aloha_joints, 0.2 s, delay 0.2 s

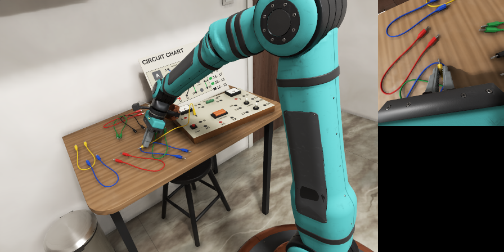R joints -31 7 115 42 54 82, 553 434 778, -14 54 -83, 97 25 1, 10. Base. Camera -236 316 1298, 85 -7 -52, -17 -97 -15
[-0.539, 0.128, 2.015, 0.725, 0.945, 1.431, 0.09, 0.000, 0.000, 0.000]

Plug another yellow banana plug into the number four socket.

[-0.537, 0.116, 2.002, 0.714, 0.966, 1.430, 0.00, 0.000, 0.000, 0.000]
